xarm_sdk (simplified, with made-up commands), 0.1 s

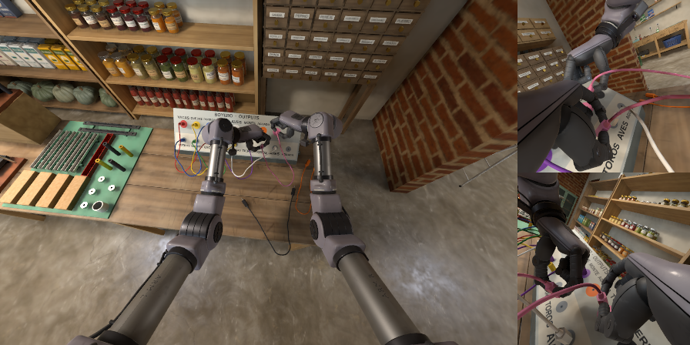R 704 -77 967, 16 40 -90, 65 64 40, 2, tips 15 35 108, 22 57 110, 5 45 63, -12 43 56, -28 40 50. L 657 -19 930, -1 -44 -90, -51 78 -37, 2, tips 14 -34 108, 22 -56 109, 5 -46 62, -12 -43 56, -28 -40 50. Base. Head 0 63. Camera 223 0 1538, 46 0 -89, 0 -100 0
right.set_servo_cartesian([704.5, -76.8, 967.3, 156.1, -9.0, 138.4])
right.set_gripper_position(13)
right.move_thumb(14.6, 34.5, 107.7)
right.move_index(21.8, 57.4, 109.6)
right.move_middle(5.0, 44.6, 63.1)
right.move_ring(-11.8, 43.0, 55.7)
right.move_little(-27.8, 40.3, 50.4)
left.set_servo_cartesian([656.6, -19.0, 930.0, -157.4, -13.4, -152.3])
left.set_gripper_position(19)
left.move_thumb(14.2, -33.8, 108.3)
left.move_index(21.7, -56.5, 109.4)
left.move_middle(5.0, -45.6, 61.9)
left.move_ring(-11.8, -43.5, 55.5)
left.move_little(-27.8, -40.3, 50.5)
base.move(0.0, 0.0, 0.0)
head.move(-0.1, 62.9)

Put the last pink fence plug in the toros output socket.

right.set_servo_cartesian([705.2, -76.9, 966.9, 155.9, -8.8, 138.2])
right.set_gripper_position(0)
right.move_thumb(19.6, 52.2, 98.9)
right.move_index(20.8, 38.5, 94.6)
right.move_middle(5.0, 44.1, 63.4)
right.move_ring(-11.7, 43.1, 55.8)
right.move_little(-27.6, 40.4, 50.3)
left.set_servo_cartesian([656.7, -18.3, 913.6, -157.4, -13.2, -152.1])
left.set_gripper_position(0)
left.move_thumb(17.7, -47.4, 101.8)
left.move_index(20.7, -43.5, 100.4)
left.move_middle(5.0, -45.2, 61.7)
left.move_ring(-11.7, -43.0, 54.9)
left.move_little(-27.4, -39.8, 51.0)
